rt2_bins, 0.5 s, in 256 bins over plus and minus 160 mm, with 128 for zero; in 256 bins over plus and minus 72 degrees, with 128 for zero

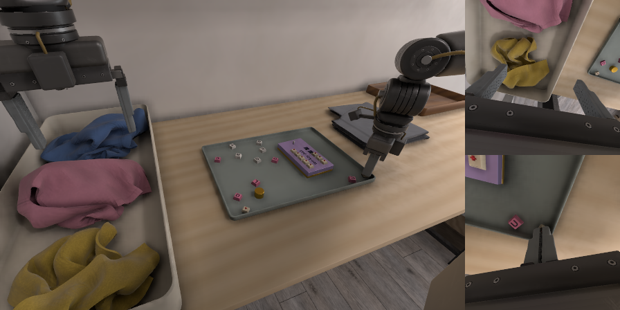R 259 -577 29, 0 0 -100, 6 -100 0, 2. L 550 -35 252, 0 0 -100, -36 -93 0, 110. Camera 192 21 423, 56 -58 -59, -71 -70 1

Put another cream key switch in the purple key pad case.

0 154 130 129 128 128 128 255 128 128 128 128 128 128 0
